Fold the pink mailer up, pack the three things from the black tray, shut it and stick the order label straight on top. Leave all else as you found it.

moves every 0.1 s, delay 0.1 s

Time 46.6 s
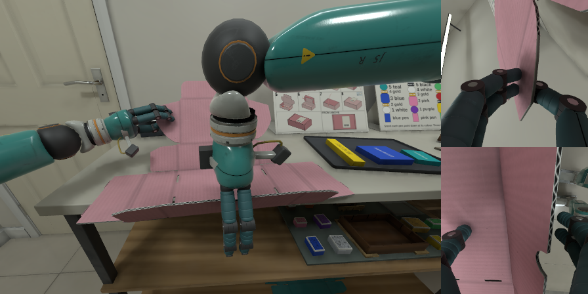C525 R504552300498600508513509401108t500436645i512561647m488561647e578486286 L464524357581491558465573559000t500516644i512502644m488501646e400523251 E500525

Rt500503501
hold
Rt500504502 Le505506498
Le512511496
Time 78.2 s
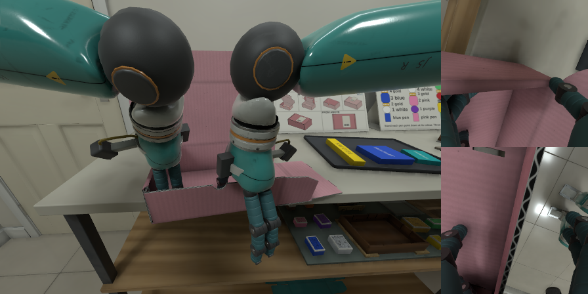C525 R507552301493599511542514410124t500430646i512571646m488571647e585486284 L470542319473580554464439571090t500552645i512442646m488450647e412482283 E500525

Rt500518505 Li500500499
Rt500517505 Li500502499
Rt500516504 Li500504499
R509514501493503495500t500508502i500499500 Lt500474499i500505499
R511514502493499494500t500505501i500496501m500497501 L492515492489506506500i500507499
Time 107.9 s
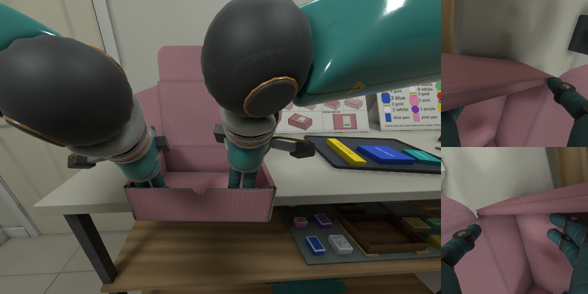C525 R513538318512574566475567430085t500448645i512552646m488550647e580483286 L467542319488570570477429567085t500551646i512448646m488450647e408468283 E500525

R506502501500499498500i500496501 Lt500501500
R509503501501499497500 Li500472494
R511505501502499496500i500495501
R512506502502499495500
R512506503502499494500 Li500474495
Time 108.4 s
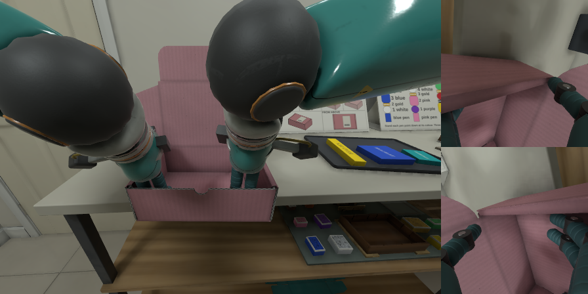C525 R514538318512572569476569432085t500448645i512551646m488550647e581483286 L468542319489570570477429567087t500552646i512447646m488450647e408468283 E500525

R511506503502499494500
R511507503502499494500i500495501 Li500476495
Li500476496
hold
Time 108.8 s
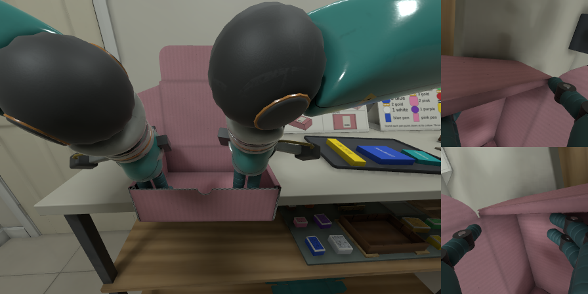C525 R515538318513571570478570433085t500448645i512551646m488550647e581483286 L468542319489570570476430567087t500552646i512447646m488450647e408468283 E500525

Li500477496
R511507503
Li500477497
Ri500494501 Li500478497
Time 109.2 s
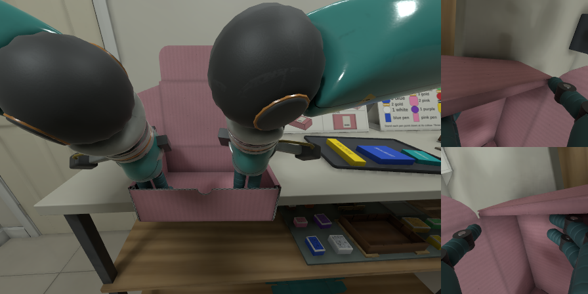C525 R515538318513571569478570432085t500448645i512551646m488550647e581483286 L468542319489571570476430567086t500552646i512447646m488450647e408468283 E500525

hold
Li500478497
hold
Li500479497
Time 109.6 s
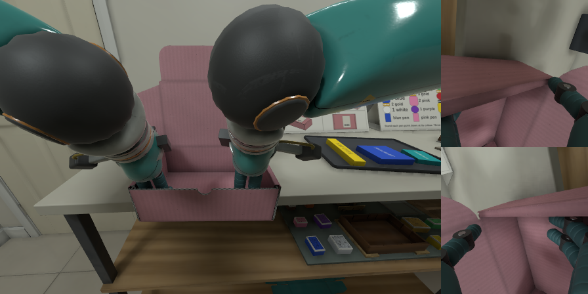C525 R515538318514571569478570432085t500448645i512550646m488550647e581483286 L468542319489571570476430567086t500552646i512448646m488450647e408468283 E500525

hold
R509505503499499496500i500495502
R510503502494500495500e501486503 Li500480497
R511501501491502493500e495479505
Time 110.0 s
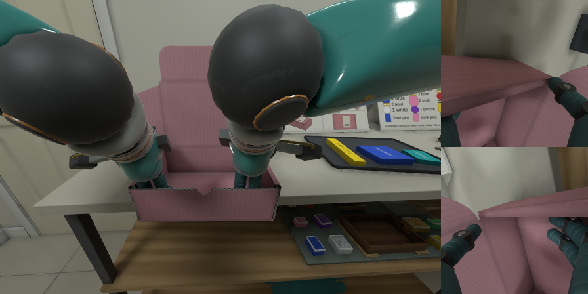C525 R516538318515573566479568430084t500448645i512549647m488550647e580481287 L468542319489571570476430567086t500552646i512448646m488450647e408468283 E500525

R511500501491504489500e488481506
R509499500492505486500e481482506
R507499500494505486500i500496500e477482506 Li500481498
R510500501496504487500i500494499e480483505
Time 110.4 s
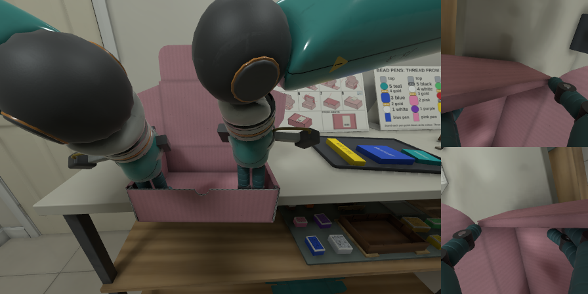C525 R517538318528577557482563424086t500448645i512552648m488550647e572473289 L468542319489571570476430567086t500552646i512447646m488450647e408468283 E500525

R511502501498503489500e486488504 Li500482498
R511501501498501491500i500490500e492492502 Li500483498
R510501501i500489500e498495500
Ri500487500 Li500484498
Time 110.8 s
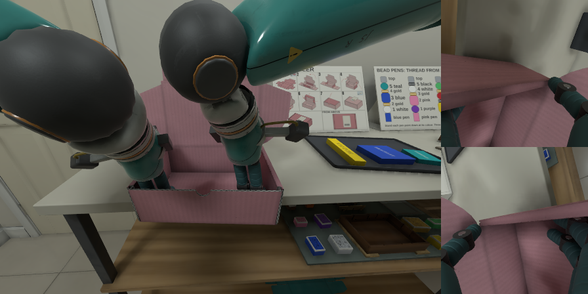C525 R518537318537575554483563424087t500449645i512556646m488550647e568470290 L469542319490571570475430567087t500552646i512447646m488450647e408468283 E500525

Ri500486501
Ri500486501 Li500485499
Ri500485501 Li500486499
Ri500485501
R510502499500499497500t500504500i500489501m500496500 Li500486499
R511502497504500500500i500492501e504492500 Li500487499
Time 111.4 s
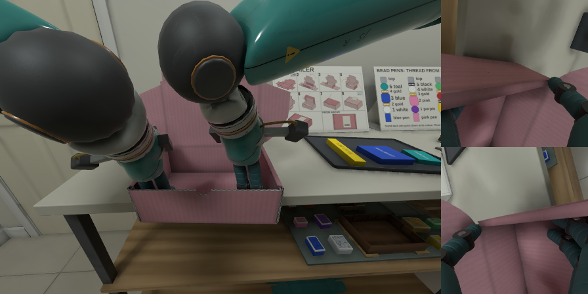C525 R518538317537575554481563425086t500449645i512554646m488550647e568470290 L469542319490571570475431567087t500552646i512447646m488450647e408468283 E500525

R511503496504500501500i500493501m500496500e505488500
R510503499498499500500i500493501e508492500 Li500488499
R509505502493498499500i500494500e511497499
R509507503491498499500t500498500i500498500e510499499
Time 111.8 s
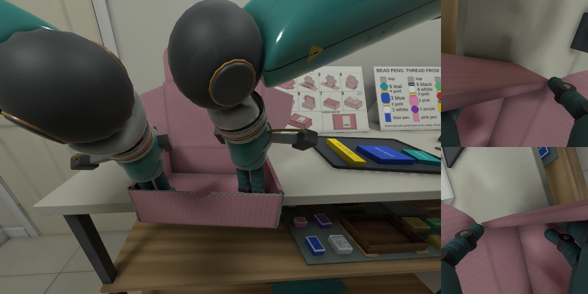C525 R519538317533577554476562426082t500452645i512556646m488546647e570467290 L469542319490571570475431567086t500552646i512448646m488450647e408468283 E500525

R508508502491498498500t500502500i500493501m500496500 Li500488500
R507510500493497497500t500511500i500486502m500489500 Li500489500
R507512499t500509500i500488501m500491499
R508515499496497496500t500504501i500493501m500498500
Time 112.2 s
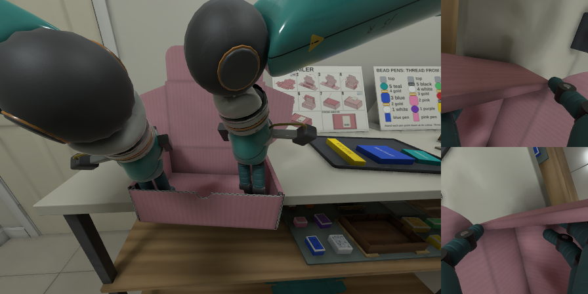C525 R519540317531581550475558422078t500452645i512555646m488539647e572467290 L469542319490571570475430567086t500552646i512448647m488450647e408468283 E500525

R508516500 Li500490500
hold
Rm500502500
hold
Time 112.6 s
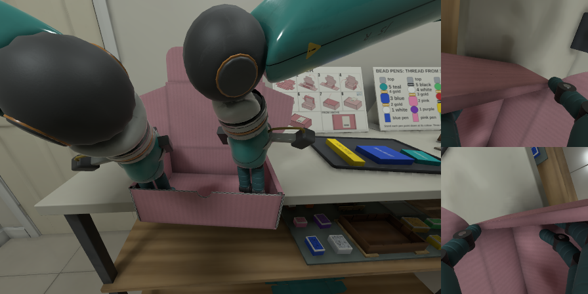C525 R519541317531581550476558422081t500448645i512552645m488541647e571468290 L469542319490571570475430567086t500552646i512449647m488450647e408468283 E500525

R509513502496497497500
hold
Li500489499
R508509502499497499500t500507501m500501500 L492508501501500503500t500502500i500486499m500497500
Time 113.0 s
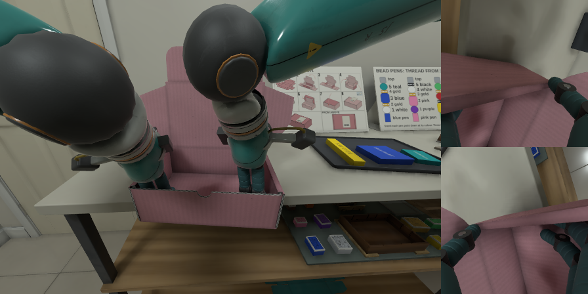C525 R519541317531581550476558422082t500448645i512552645m488541647e571468290 L469542319490571570475431567086t500552646i512449647m488450647e408468283 E500525

R505502500504497504500t500504500i500498501m500505500 L495503499502499503500
R501497497502493507500t500499500i500500501m500510500 L501500497497504503500i500486499
R495495494491486508500t500497500i500500501m500511500 L509497493484515505500i500486498
R490495491484480507500 L514495490474523506500
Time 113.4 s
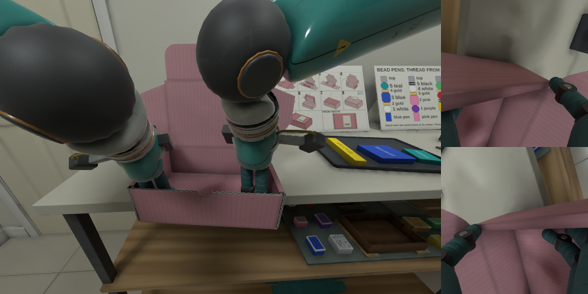C525 R519539316522582554476558422084t500449645i512553646m488547647e579466288 L470541317491574567478433571090t500554646i512446647m488447647e407464283 E500525

R488495491482480507500t500497501 L516494491472523504500i500494499e499466497
R491501495486485505500t500499500 L515498495478518502500i500507501
R495510502492492503500 L509507501488509501500i500511501
R498514508 L503512507
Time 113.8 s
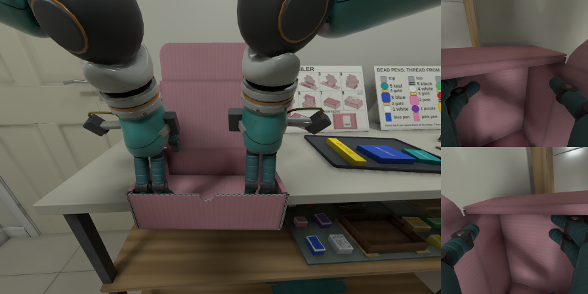C525 R515538313503592538493538408090t500446646i512553647m488553647e585464287 L476540314502592539506461592094t500554646i512439646m488447647e408456283 E500525

R500508517500499500500 L499508515i500506500
R500503524500498500500e496498500 L499503522500498499500
R498502528500497500500 L499502525500497499500
R498501531500497500500 L499502526500497500500
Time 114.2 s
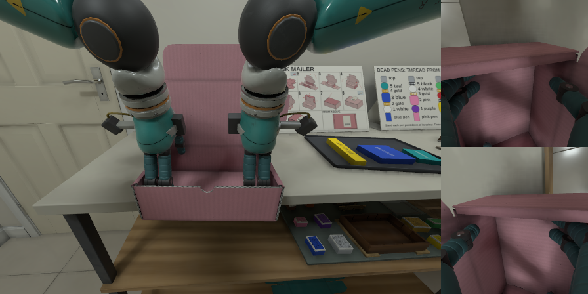C525 R514541323501593538497538407090t500446645i512553647m488553647e584465287 L476543323502593537504463593090t500554646i512447646m488447647e410458283 E500525

R499502531500497500500 L498502527500497500500
R499501531500497500500 L498501527500497500500
R498501531500497500500 L498501527500496500500
R498501532500497500500 L498501527500496500500e510502504
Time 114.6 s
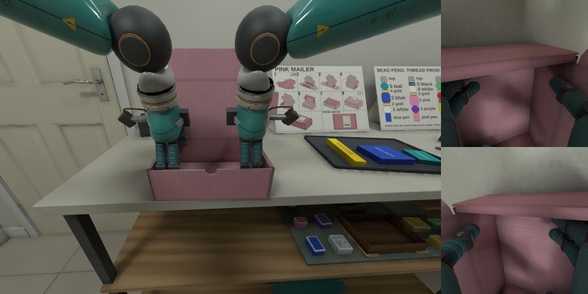C525 R513541335500593537500537407090t500446645i512553647m488553647e580466288 L475543333500593537500463593090t500554646i512447646m488447647e413460285 E500525

R498501532500496500500 L498501528500497500500e511502504
R498501528501497500500 L498501525501497500500e510503504
R498501522501498500500 L499501519
R499499512 L499499510500499500500
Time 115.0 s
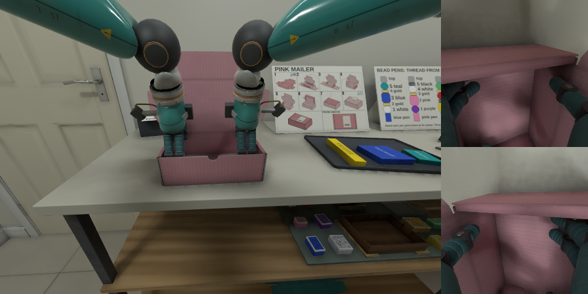C525 R513541348498593537505537407090t500446645i512553647m488553647e575468289 L474543345498593537496463593090t500554646i512447646m488447647e417460286 E500525

R500493500500499501500 L500494499
R501483491 L501484491
R501469485500500500500 L501468485
R501459479 L501458479
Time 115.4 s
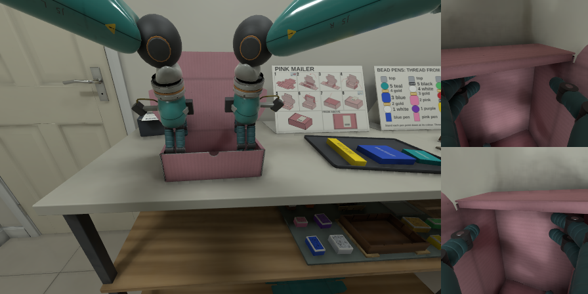C525 R513533346497593537506538407090t500446645i512553647m488553647e578463288 L474535342498593538495462592090t500554646i512447646m488447647e415456285 E500525

R501460471e514471494 L501460471
R509470473499501499500 L499469471500504501500
R524488486498502498500 L493483479500512504500
R540501497496503496500 L487492485500522507500
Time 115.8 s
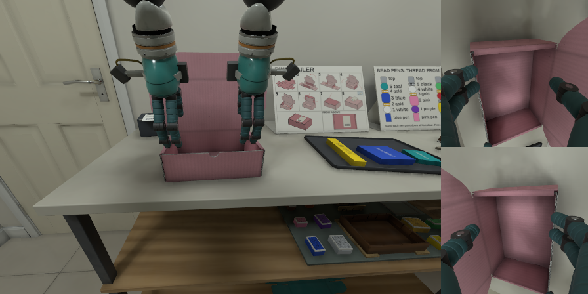C525 R518521337499593537505537407090t500446645i512553647m488553647e586454285 L473522332499592538504462592090t500554646i512447646m488447647e409447281 E500525

R555505501494504494500 L483492485500530509500e477488485
R562504500494504494500 L481490483502534510500e474486481
R565504499494504495500 L480490481503535511500
R566505500493504495500 L479491480504536512500
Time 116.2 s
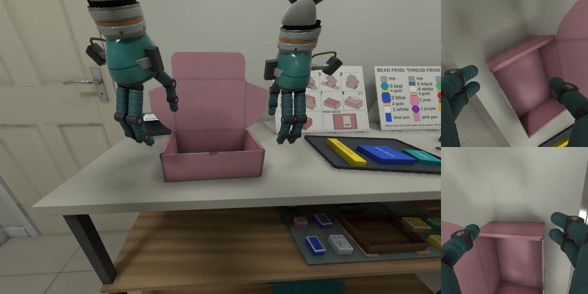C525 R543522336509595529502529404090t500446645i512553647m488553647e600453279 L466517324504591540551463578090t500554646i512447646m488447647e398442273 E500525

R565505501493504495500 L479491481505535513500
R565505501493504496500 L479491481506535514500
R566504500492504496500e522497482 L479491481507535516500e478490474
R566504500492504497500e519497484 L480490480508534517500e479490473
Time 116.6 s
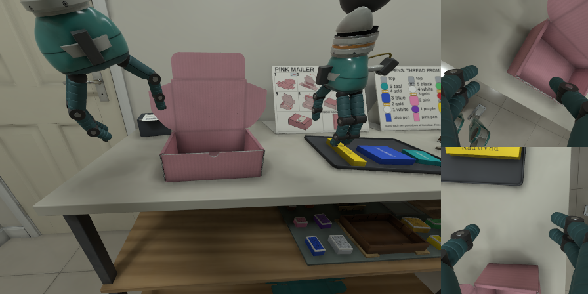C525 R572525337516597518498518402090t500446645i512553647m488553647e611453271 L457513316508589545589474536090t500554646i512447646m488447647e386438262 E500525

R565504500493504498500 L480490480508534517500e480493472
R564505500493503498500 L481492482507531517500e481496473
R566502501493503498500 L484492486507526515500e485496476
R566504500493503499500 L490495490505517511500
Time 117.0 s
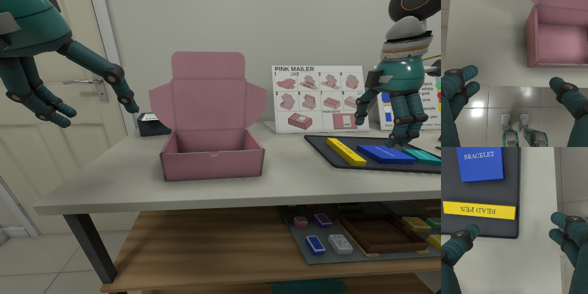C525 R597526337519598508495509401090t500446645i512553647m488553647e617453265 L449509309509586551600493494090t500554646i512447646m488447647e378436250 E500525

R565506500493503500500 L496499496502508505500
R560503501494503500500 L499500500
R550502501495502500500
R534501500497501500500
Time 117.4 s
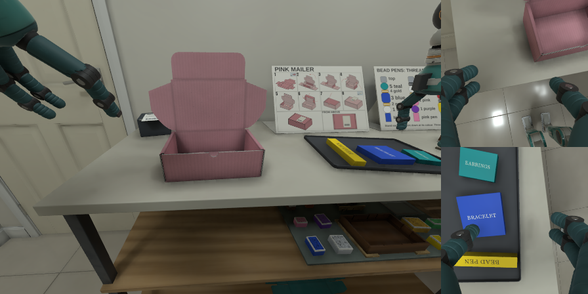C525 R624528337518598497490499401090t500446645i512553647m488553647e618457265 L448508307509585553598500482090t500554646i512447646m488447647e377436248 E500525

R515501500
hold
hold
hold
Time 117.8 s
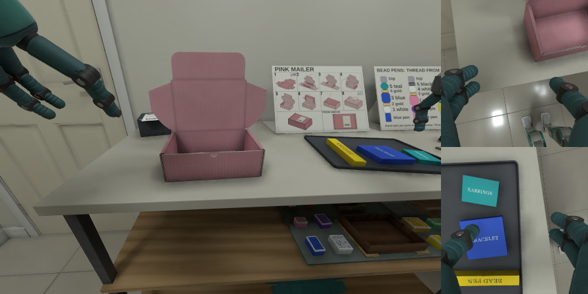C525 R631528337518598495490497401090t500446645i512553647m488553647e618458266 L448508307509585553598500483090t500554646i512447646m488447647e377436249 E500525

hold
hold
L501500499
hold
hold
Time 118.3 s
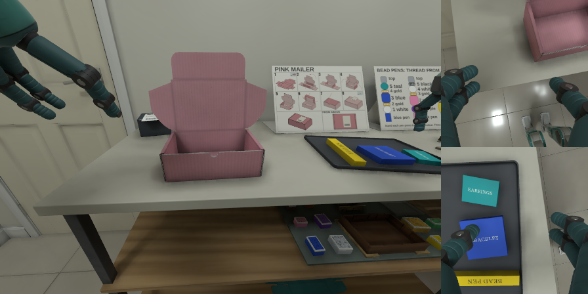C525 R631528337518598495490497401090t500446645i512553647m488553647e618458266 L448508307509585552598500483090t500554646i512447646m488447647e377436249 E500525

hold
B503500503
B514499510
B526499519
B530499522
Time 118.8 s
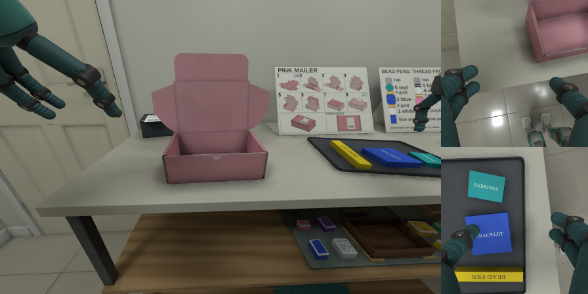C525 R631528337518598496490498401090t500446645i512553647m488553647e618458263 L448508307509584553598500483090t500554646i512447646m488447647e377436248 E500525

B521499515
L499499499
hold
hold
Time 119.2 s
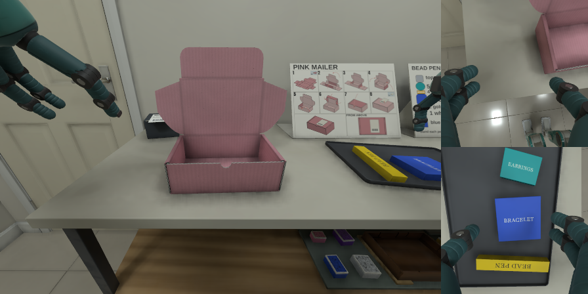C525 R631528337519598496489498401090t500446645i512553647m488553647e618458267 L448508307509584553598500483090t500554646i512447646m488447647e377436249 E500525

hold
hold
hold
hold
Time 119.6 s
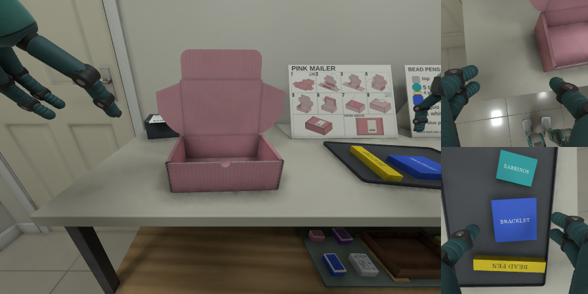C525 R630528337518598495490497401090t500446645i512553647m488553647e618458265 L448508307509585552598500483090t500554646i512447646m488447647e377436248 E500525

hold
hold
hold
R498508501t500492500i500508500m500508500
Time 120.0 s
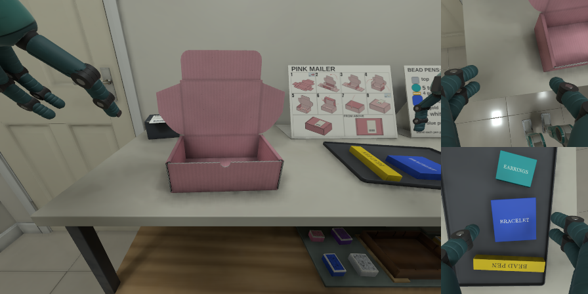C525 R631528337518598495490497401090t500446645i512553647m488553647e618458265 L448508307509585552598500483090t500554646i512447646m488447647e377436248 E500525

R497516500t500488500i500512500m500512500
R496525500500499500500t500489500m500511500
R496529501t500493500
R497531501
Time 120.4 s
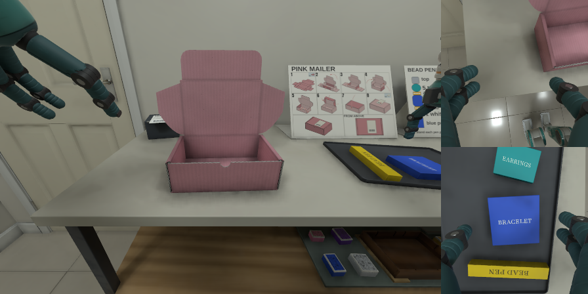C525 R629540337518598495490497401114t500434645i512564647m488565647e617463267 L448508307509585552598500483090t500554646i512447646m488447647e377436249 E500525

R499530501
R499524500
R500517500
R500508500t500501500
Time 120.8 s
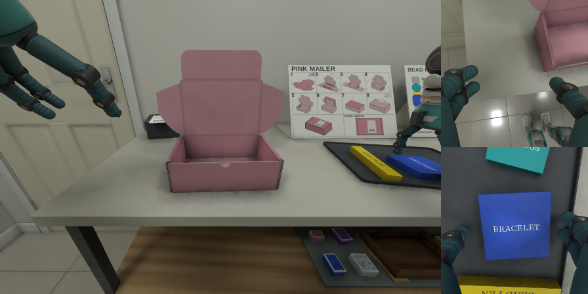C525 R628549337518598495490497401115t500433645i512565647m488565647e615468268 L448508307509585552598500483090t500554646i512447646m488447647e377436249 E500525

R500503500
hold
hold
L500500500
hold
R500499499
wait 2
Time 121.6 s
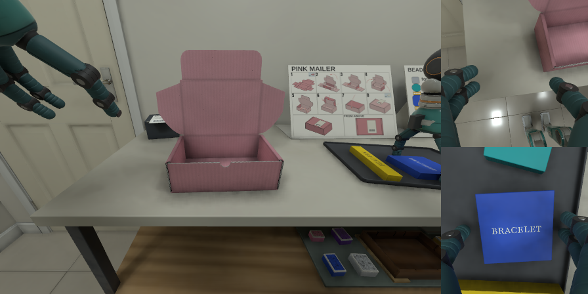C525 R629549337518598495490497401114t500434645i512565647m488565647e615469268 L448508307509585552598500483090t500554646i512447646m488447647e377436249 E500525

hold
Rt500504500i500496500m500496500
Rt500512500i500488500m500489500
R500501500m500489500
Rt500509500i500489500m500489500
Rt500505500i500490500m500489500
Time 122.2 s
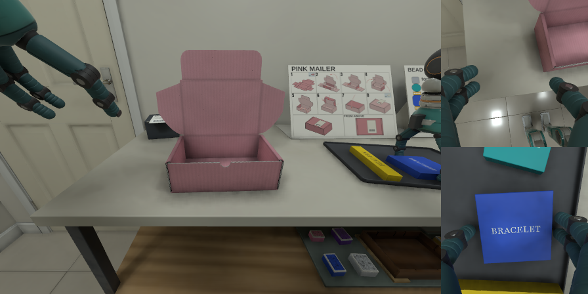C525 R629549337518598495490497401091t500445645i512554647m488554647e615469268 L448508307509585552598500483090t500554646i512447646m488447647e377436249 E500525

Rt500504500i500495500m500496500
Rt500497500i500500499m500501500
Rt500500501i500498500m500498500
Rt500506501i500493500m500493500
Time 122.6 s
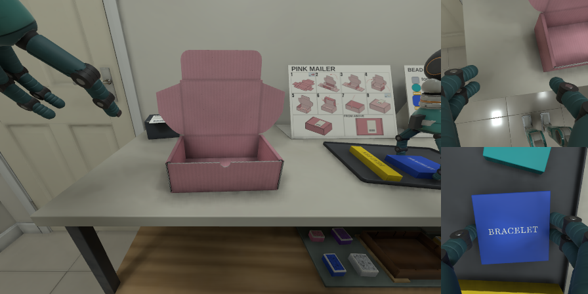C525 R629549337518598495490497401086t500445646i512549646m488549647e615469268 L448508307509585552598500483090t500554646i512447646m488447647e377436249 E500525

Rt500515500i500486500m500485499
Rt500514500m500487500
Rt500515500i500486500m500487500
hold
R500499500
Ri500488500
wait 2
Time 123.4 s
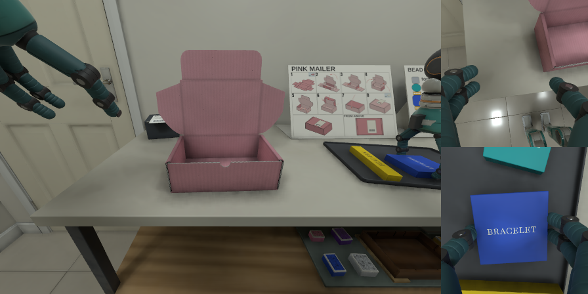C525 R629549337518598495490497401084t500446646i512547647m488547647e615469268 L448508307509585552598500483090t500554646i512447646m488447647e377436248 E500525

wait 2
R500499500
R500498500
R500493500
R500487500
R500478500
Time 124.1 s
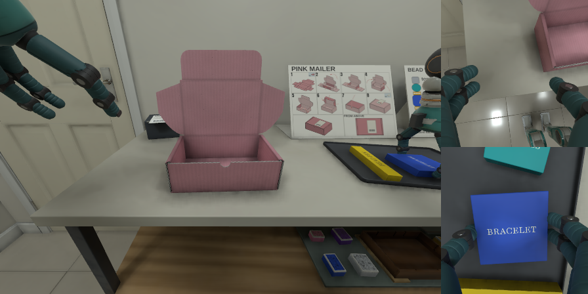C525 R629547337518598495490497401084t500446646i512547647m488547647e616467268 L448508307509585552598500483090t500554646i512447646m488447647e377436248 E500525

R499469500
R500459500
R500457500
R500471500
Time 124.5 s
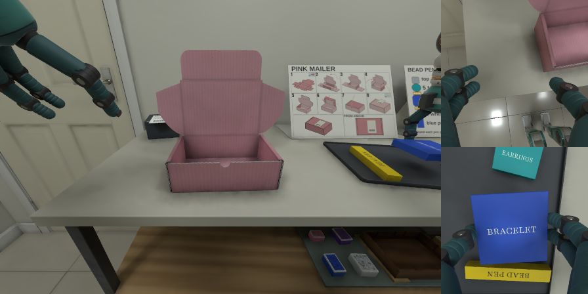C525 R629530337519598496490498400084t500446646i512547647m488547647e618459265 L448508307509585553598500483090t500554646i512447646m488447647e377436248 E500525

R499490500
hold
hold
R483500499499494500500
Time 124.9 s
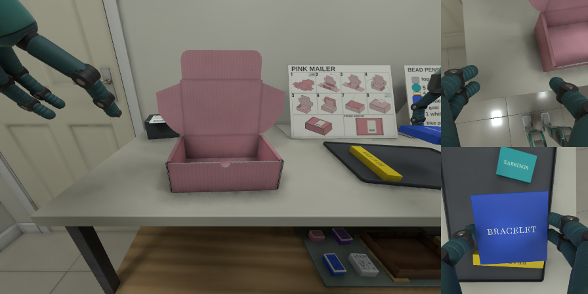C525 R628527337518598496490497400084t500446646i512547647m488547647e618458265 L448508307509585552598500483090t500554646i512447646m488447647e377436248 E500525

R464499499499487501500
R447499499500481502500
R437499498500478502500e496492503
R432499497499476502500e491493508
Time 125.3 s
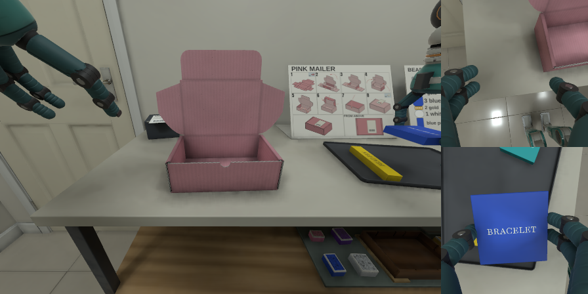C525 R607527336518598500516497401084t500446646i512547647m488547647e617455265 L448508307509585552598500483090t500554646i512447646m488447647e377436249 E500525

R432498498499476502500e488496511
R433499498499476502500e485498514
R432498498499475501500
R433498498500475501500
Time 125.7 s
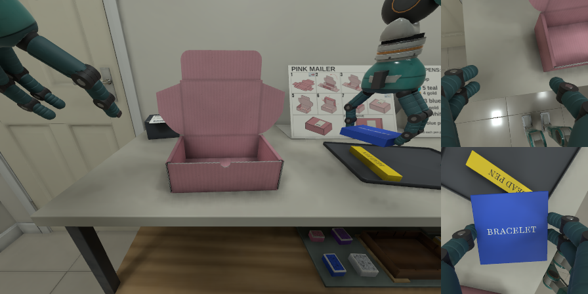C525 R581526335515599504547497412084t500446646i512547647m488547647e611454271 L448508307509585552598500483090t500554646i512447646m488447647e377436249 E500525

R432498498500476501500
R433498498500476501500
R432499498500475501500
R432498498501475500500
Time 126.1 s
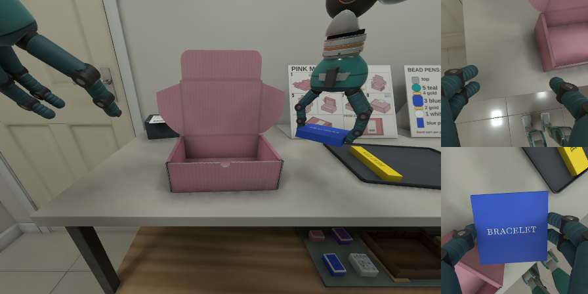C525 R552525334512599510576497435084t500446646i512547647m488547647e598455280 L448508307509585552598500483090t500554646i512447646m488447647e377436249 E500525

R433498498501476500500e460499518
R433498498501476500500e457499517
R433498499501476500500e454501514
R433498498501476500500
